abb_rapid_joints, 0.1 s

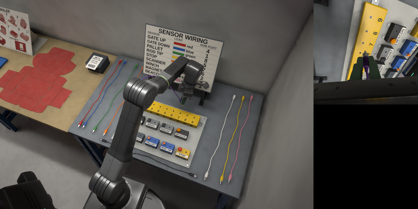R joints 13 52 55 7 89 -122, 615 -170 976, -23 17 -96, -94 -31 17, 13. Torso joints 463. Base. Camera -119 -367 2116, 49 24 -84, 34 -94 -6
MoveAbsJ [13.2,51.8,54.7,6.5,88.8,-121.5], vmax, fine, tool0;
g_MoveTo 12.7;
Set_torso [462.9];
Set_base [0.0,0.0,0.0];

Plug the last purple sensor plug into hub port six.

MoveAbsJ [16.4,56.4,52.2,21.3,94.6,-133.8], vmax, fine, tool0;
g_MoveTo 0.0;
